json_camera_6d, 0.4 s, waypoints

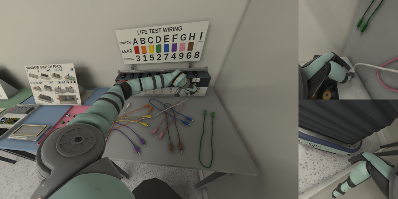R 315 883 432, 27 92 27, -18 -23 96, 81, tips 13 -10 103, 18 89 104, 3 90 105. L 265 -39 665, 13 34 93, -99 1 14, 0, tips 13 -32 104, 14 -50 104, 5 -38 53. Base. Head 41 37. Camera 1348, -10 -72 -68
{"right": {"position": [0.315, 0.883, 0.432], "rotation": [-0.945, 0.311, -0.102, -0.178, -0.228, 0.957], "gripper": 0.081, "thumb": [0.013, -0.010, 0.103], "index": [0.018, 0.089, 0.104], "middle": [0.003, 0.090, 0.105]}, "left": {"position": [0.265, -0.039, 0.665], "rotation": [-0.041, 0.939, -0.343, -0.990, 0.007, 0.138], "gripper": 0.000, "thumb": [0.013, -0.032, 0.104], "index": [0.014, -0.050, 0.104], "middle": [0.005, -0.038, 0.053]}, "base": [0.000, 0.000, 0.000], "head": [0.712, 0.640]}

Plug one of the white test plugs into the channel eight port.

{"right": {"position": [0.315, 0.883, 0.433], "rotation": [-0.945, 0.310, -0.102, -0.178, -0.228, 0.957], "gripper": 0.081, "thumb": [0.013, -0.010, 0.103], "index": [0.018, 0.089, 0.104], "middle": [0.003, 0.090, 0.105]}, "left": {"position": [0.265, -0.049, 0.678], "rotation": [-0.040, 0.939, -0.341, -0.991, 0.008, 0.137], "gripper": 0.000, "thumb": [0.018, -0.067, 0.082], "index": [0.020, -0.017, 0.083], "middle": [0.005, -0.038, 0.052]}, "base": [0.000, 0.000, 0.000], "head": [0.711, 0.640]}
